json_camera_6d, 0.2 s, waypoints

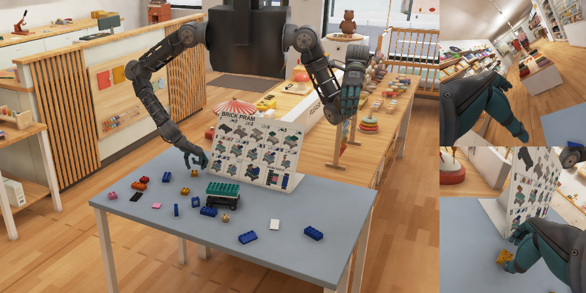R -111 91 1966, 2 89 46, 100 -2 0, 46, tips 15 16 125, 24 77 126, 7 78 126, -10 41 66. L 410 -115 1390, -9 99 10, 29 -7 95, 96, tips 15 12 123, 21 -106 124, 4 -106 125, -13 -107 122. Base. Camera 959, -2 -91 -42
{"right": {"position": [-0.111, 0.091, 1.966], "rotation": [-0.007, -0.456, 0.890, 1.000, -0.024, -0.005], "gripper": 0.046, "thumb": [0.015, 0.016, 0.125], "index": [0.024, 0.077, 0.126], "middle": [0.007, 0.078, 0.126], "ring": [-0.010, 0.041, 0.066]}, "left": {"position": [0.410, -0.115, 1.390], "rotation": [-0.953, -0.118, 0.280, 0.289, -0.074, 0.954], "gripper": 0.096, "thumb": [0.015, 0.012, 0.123], "index": [0.021, -0.106, 0.124], "middle": [0.004, -0.106, 0.125], "ring": [-0.013, -0.107, 0.122]}, "base": [0.000, 0.000, 0.000]}

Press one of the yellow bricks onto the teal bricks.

{"right": {"position": [-0.114, 0.101, 1.969], "rotation": [-0.008, -0.456, 0.890, 1.000, -0.024, -0.004], "gripper": 0.046, "thumb": [0.015, 0.016, 0.125], "index": [0.024, 0.077, 0.126], "middle": [0.007, 0.078, 0.126], "ring": [-0.010, 0.041, 0.066]}, "left": {"position": [0.410, -0.115, 1.390], "rotation": [-0.953, -0.119, 0.280, 0.289, -0.074, 0.954], "gripper": 0.096, "thumb": [0.015, 0.012, 0.123], "index": [0.021, -0.106, 0.124], "middle": [0.004, -0.106, 0.125], "ring": [-0.013, -0.107, 0.122]}, "base": [0.000, 0.000, 0.000]}
